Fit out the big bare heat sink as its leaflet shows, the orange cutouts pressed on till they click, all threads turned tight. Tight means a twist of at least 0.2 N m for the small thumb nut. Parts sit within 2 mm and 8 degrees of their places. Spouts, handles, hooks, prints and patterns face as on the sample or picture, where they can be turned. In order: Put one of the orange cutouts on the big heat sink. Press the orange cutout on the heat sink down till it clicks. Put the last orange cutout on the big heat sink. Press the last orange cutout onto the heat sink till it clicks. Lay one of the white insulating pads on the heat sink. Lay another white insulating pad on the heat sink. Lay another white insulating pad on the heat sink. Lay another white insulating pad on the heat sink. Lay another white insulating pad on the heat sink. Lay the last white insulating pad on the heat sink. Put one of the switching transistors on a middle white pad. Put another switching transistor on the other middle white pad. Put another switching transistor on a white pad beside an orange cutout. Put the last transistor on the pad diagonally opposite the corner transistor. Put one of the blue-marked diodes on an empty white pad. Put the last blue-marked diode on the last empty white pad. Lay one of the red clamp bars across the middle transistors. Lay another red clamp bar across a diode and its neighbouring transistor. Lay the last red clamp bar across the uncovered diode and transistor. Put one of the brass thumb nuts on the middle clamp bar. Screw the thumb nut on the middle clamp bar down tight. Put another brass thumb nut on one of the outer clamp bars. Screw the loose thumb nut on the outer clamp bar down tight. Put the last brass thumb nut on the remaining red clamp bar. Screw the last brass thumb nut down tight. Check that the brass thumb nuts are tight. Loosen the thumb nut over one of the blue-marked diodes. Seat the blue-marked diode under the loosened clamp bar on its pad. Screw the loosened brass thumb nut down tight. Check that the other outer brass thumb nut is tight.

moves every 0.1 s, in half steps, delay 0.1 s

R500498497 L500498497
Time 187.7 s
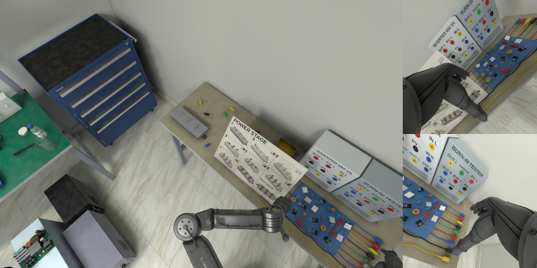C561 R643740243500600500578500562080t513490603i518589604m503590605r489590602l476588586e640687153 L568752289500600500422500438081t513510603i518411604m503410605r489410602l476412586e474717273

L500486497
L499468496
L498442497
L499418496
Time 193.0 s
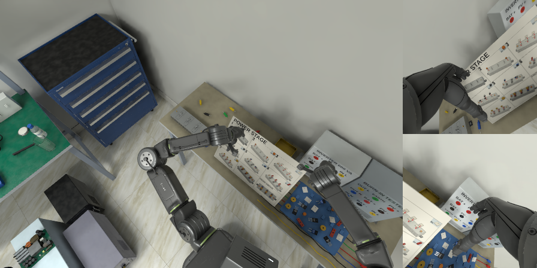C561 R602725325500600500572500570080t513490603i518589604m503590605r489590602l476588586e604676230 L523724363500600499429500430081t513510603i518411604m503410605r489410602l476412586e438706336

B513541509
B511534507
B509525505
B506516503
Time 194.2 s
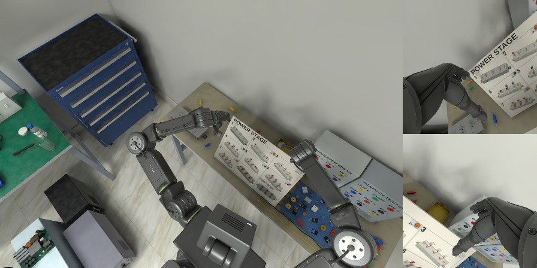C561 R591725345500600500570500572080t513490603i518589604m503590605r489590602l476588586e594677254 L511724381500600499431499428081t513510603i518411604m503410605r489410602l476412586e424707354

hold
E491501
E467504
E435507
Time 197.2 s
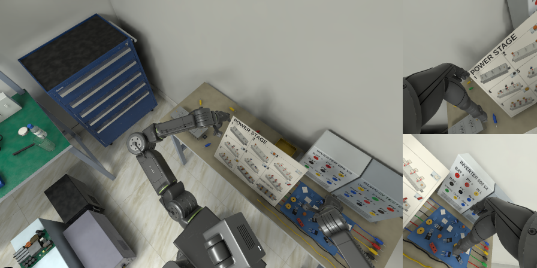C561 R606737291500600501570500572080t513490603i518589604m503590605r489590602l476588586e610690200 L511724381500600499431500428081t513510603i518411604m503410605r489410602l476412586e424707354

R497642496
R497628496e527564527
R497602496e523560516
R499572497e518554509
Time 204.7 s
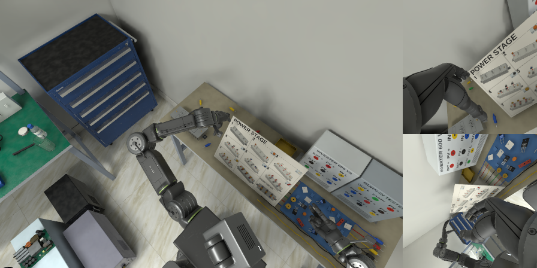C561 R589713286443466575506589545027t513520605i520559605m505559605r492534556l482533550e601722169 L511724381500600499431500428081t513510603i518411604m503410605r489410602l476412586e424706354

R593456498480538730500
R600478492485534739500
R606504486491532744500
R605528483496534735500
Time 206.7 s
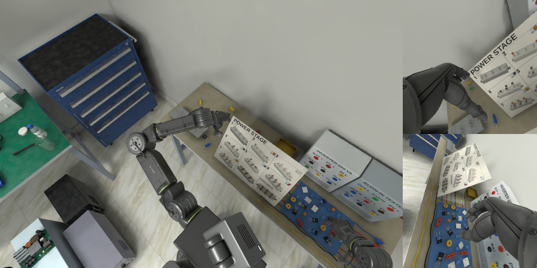C561 R612747270503600503477498597027t513520605i520559605m505559605r492534556l482533550e606719175 L511724381500600500431500428081t513510603i518411604m503410605r489410602l476412586e424706354

hold
hold
hold
R500516509500490500500
R498538521500480500500
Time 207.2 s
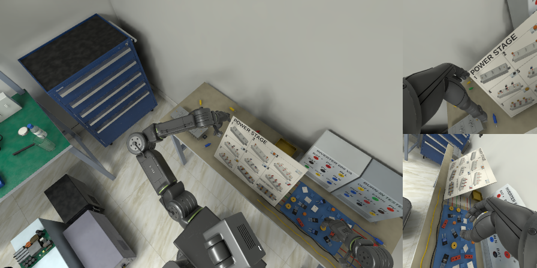C561 R610747269500600500473500596027t513520605i520559605m505559605r492534556l482533550e606718176 L511724381500600500431500428081t513510603i518411604m503410605r489410602l476412586e424706354

R499572542498464499500e531512549
R499600555498452499500
R499622569500440500500
R498634575500434500500
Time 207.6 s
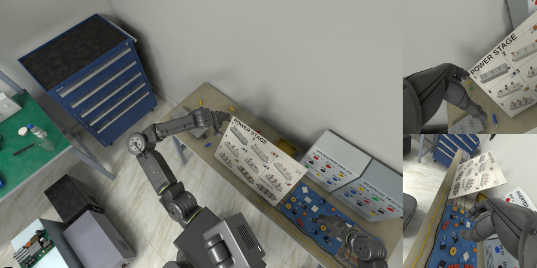C561 R610754274500600500460500592027t513520605i520559605m505559605r492534556l482533550e610720183 L511724381500600500431500428081t513510603i518411604m503410605r489410602l476412586e424707354

R496632574503436499500
R496622570501442498500
R495596554501454498500
R496568538501466498500
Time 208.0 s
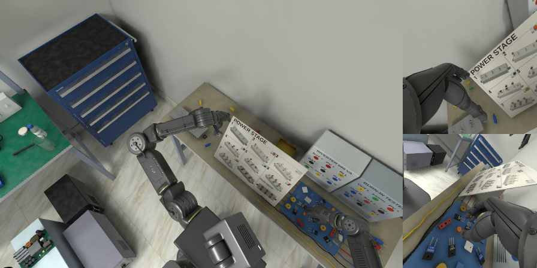C561 R610779288500600499427500568027t513520605i520559605m505559605r492534556l482533550e617726202 L511724381500600500431500428081t513510603i518411604m503410605r489410602l476412586e424707354

R499538520503480499500
hold
R500502500
hold
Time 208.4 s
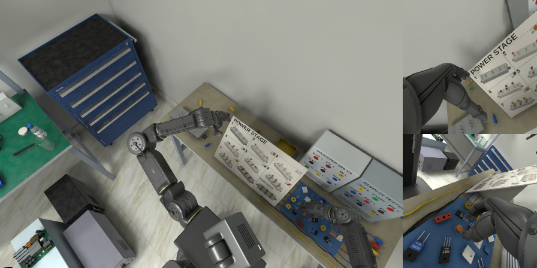C561 R610788293500600500417500556027t513520605i520559605m505559605r492534556l482533550e619730211 L511724381500600499431500428081t513510603i518411604m503410605r489410602l476412586e424707354

R498498499
R498500499
R498508499
R499520497
R499532497
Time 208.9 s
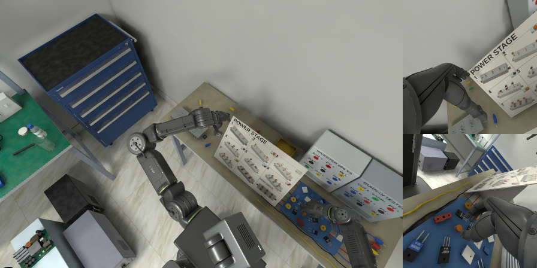C561 R610788293500600500417500556027t513520605i520559605m505559605r492534556l482533550e619731211 L511724381500600499431500428081t513510603i518411604m503410605r489410602l476412586e424707354

R499538497
R499536497
R499532497
R499524497
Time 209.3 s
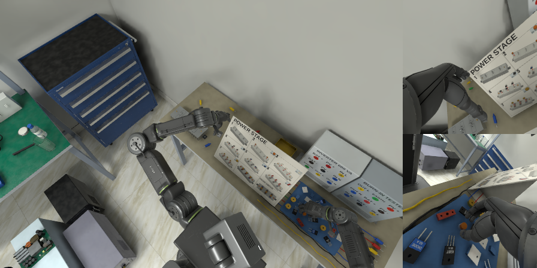C561 R610794293500600500417500556027t513520605i520559605m505559605r492534556l482533550e618733212 L511724381500600499431500428081t513510603i518411604m503410605r489410602l476412586e424707354

R498518499
hold
hold
hold
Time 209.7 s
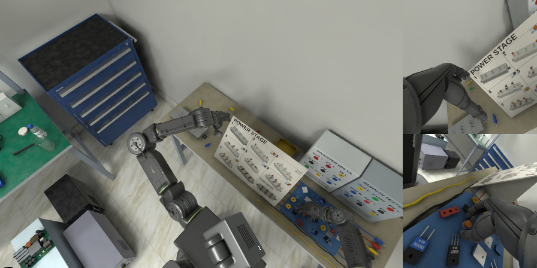C561 R610798293500600500417500556027t513520605i520559605m505559605r492534556l482533550e618735212 L511724381500600500431500428081t513510603i518411604m503410605r489410602l476412586e424707354

hold
R499498497500500500500
R499492497t500503500i500498500m500497500r499500500
Rt500509500i500492500m500492500
Rt500505499i500496500m500497499
Rt501512497i499495499m500495498r500500498l500500498
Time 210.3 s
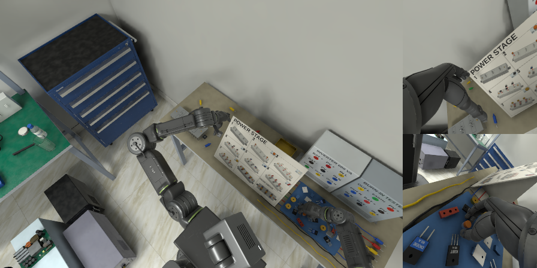C561 R610797293500600500417500556021t513523605i520556605m505556605r492534556l482533550e618734212 L511724381500600499431499428081t513510603i518411604m503410605r489410602l476412586e424707354

Rt500503500i500497500m500496500r501500500l500500499
Ri500496500m500497501r500500501l500500501
Rt499500500i500499500m500501500r500500501l500500501
Rt501511496i499497498m500498498r500500498l500500499
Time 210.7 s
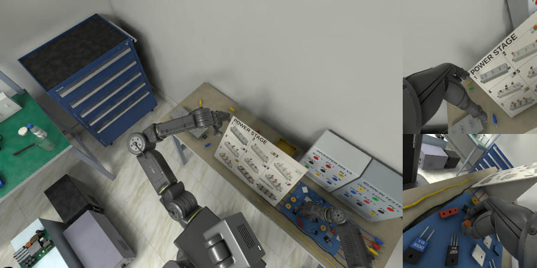C561 R610797293500600500417500556011t513528604i520552605m505552605r492534555l482533550e618734212 L511724381500600500431500428081t513510603i518411604m503410605r489410602l476412586e424707354

Rt502519492i499494497m500494496
Ri499492497m500492496l501500498
Rt502517493i499490497m499491496r500500498l501500498
Rt502516494r500500498
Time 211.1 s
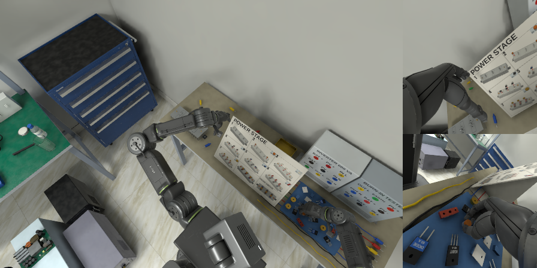C561 R610797293500600500417500556008t513531603i520552605m505552604r492534554l482533548e618734212 L511724381500600499431500428081t513510603i518411604m503410605r489410602l476412586e424707354

Ri498490497m500491497r500500498l500500498
R498496499t502517493i498490497m500491497r500500498l500500498
R500492500
R498486499r500500498l500501498
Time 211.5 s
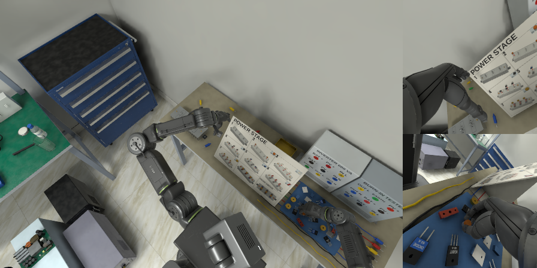C561 R610797293500600500417500556007t513531603i520551605m505551604r492534551l482533546e618734212 L511724381500600499431500428081t513510603i518411604m503410605r489410602l476412586e424707354

R499480497
R499468497r500500498l500501498e501484498
R499454497e502476496
R499438497
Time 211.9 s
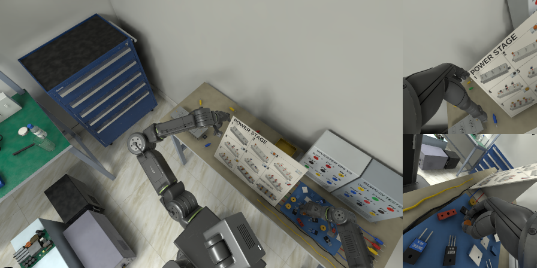C561 R610794293500600500417500556007t513531603i520551605m504551605r492534549l482534544e618733211 L511724381500600499431500428081t513510603i518411604m503410605r489410602l476412586e424707354

R496432496i498490496r499501499l500501499
R488436487
R480446478
R466462465
